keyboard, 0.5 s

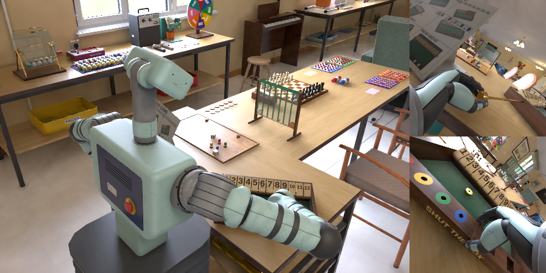R 268 942 990, 0 100 0, 16 0 99, 34, tips 13 16 104, 21 62 105, 6 63 105. L -136 928 1219, 96 21 -16, -17 1 -99, 15, tips 13 -27 104, 20 -54 105, 5 -53 105. Base. Camera 973, 1 50 87, 100 -1 0

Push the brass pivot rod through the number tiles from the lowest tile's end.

R> x14 thumb -1 -5 3 index 0 3 1 middle 0 3 1 L> d84 s13 x14 middle 0 2 -1
